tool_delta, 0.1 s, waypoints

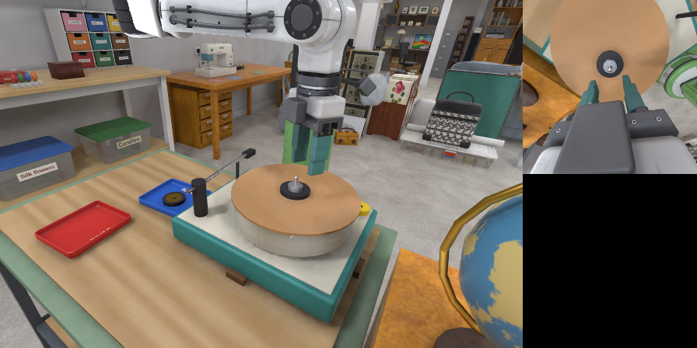R 92 213 450, 0 100 0, -41 0 91, 46. Base. Camera 1208, 2 47 88, 100 -4 0

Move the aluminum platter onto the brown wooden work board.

R517504543500499500500 B500500500
